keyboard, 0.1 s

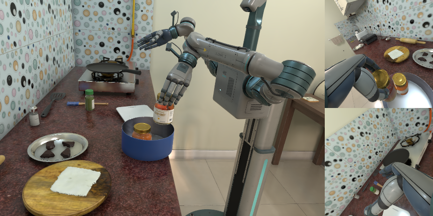R -72 156 1240, -68 36 -64, -59 24 77, 93, tips 15 -10 122, 21 103 119, 4 105 123, -13 105 119, -28 101 98. L 29 282 794, -32 95 1, 22 7 97, 51, tips 15 -11 123, 21 -78 123, 4 -77 123, -13 -71 119, -27 -72 108. Camera 501, 3 37 93, 100 -7 0

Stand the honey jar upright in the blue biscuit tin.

L> f3 w8 x15 index 0 -2 1 ring 0 1 0
